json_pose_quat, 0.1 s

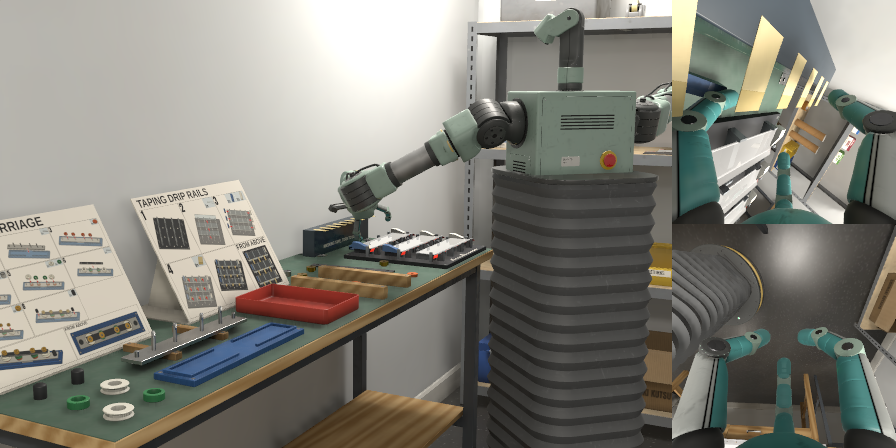R 406 -270 118, -6 0 -100, 27 -96 -2, 37, tips 0 -27 146, 23 14 147, -23 13 146. L 625 354 68, 71 -39 -59, 71 39 59, 109, tips 0 63 147, 54 -32 147, -54 -31 147. Base. Camera -2028 1164 505, 95 -25 -16, -26 -97 0
{"right": {"position": [0.406, -0.270, 0.118], "rotation": [0.004, -0.990, -0.137, 0.032], "gripper": 0.037, "thumb": [0.000, -0.027, 0.146], "index": [0.023, 0.014, 0.147], "middle": [-0.023, 0.013, 0.146]}, "left": {"position": [0.625, 0.354, 0.068], "rotation": [0.445, 0.547, 0.705, 0.071], "gripper": 0.109, "thumb": [0.000, 0.063, 0.147], "index": [0.054, -0.032, 0.147], "middle": [-0.054, -0.031, 0.147]}, "base": [0.000, 0.000, 0.000]}

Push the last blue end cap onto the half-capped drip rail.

{"right": {"thumb": [0.000, -0.026, 0.146], "middle": [-0.023, 0.013, 0.147]}, "left": {"position": [0.625, 0.354, 0.066], "gripper": 0.110, "middle": [-0.054, -0.032, 0.147]}}
